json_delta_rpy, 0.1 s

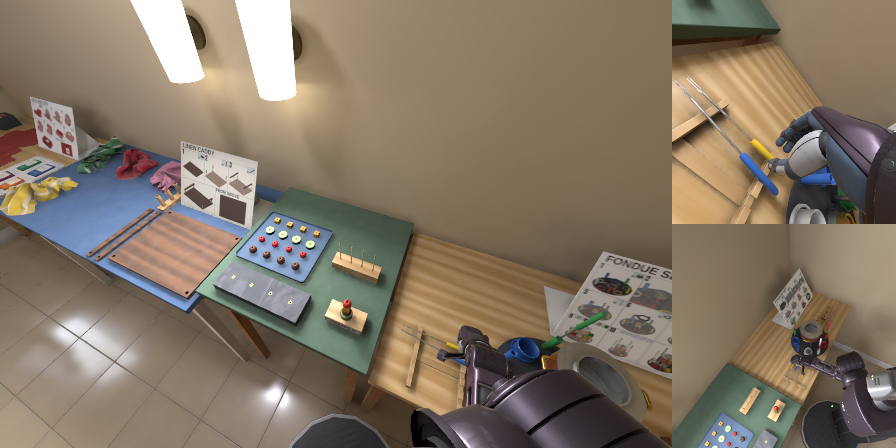R 229 -421 87, -8 -9 -99, 77 -64 0, 17, tips 13 24 105, 17 54 105, 3 54 105, -11 55 102, -23 56 91. Base. Head -17 47. Camera 125 -26 822, 65 -20 -73, -29 -96 0

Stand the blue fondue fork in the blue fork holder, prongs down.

{"arm": {"position": {"x": -0.2, "y": 1.2, "z": -5.0}, "rotation": {"roll": 1.3, "pitch": -1.0, "yaw": -0.1}}}
